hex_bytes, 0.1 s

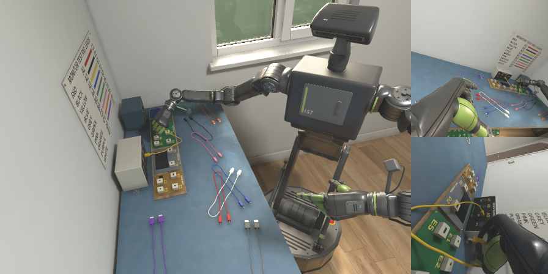R -330 809 1016, -67 73 -11, 3 -13 -99, 1, tips 18 34 106, 20 56 109, 7 45 63, -10 43 56, -22 42 51. L 270 610 455, -32 50 80, 93 0 37, 72, tips 15 12 123, 15 -106 124, 6 -43 75, -10 -40 66, -22 -39 60. Base. Camera 898, -6 65 76, 100 9 0

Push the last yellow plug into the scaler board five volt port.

82F8078917DE79674DFFF800800800800800800800800800800800800800800800800800800800800800404800800800800800800800800800800800800800800800800800800
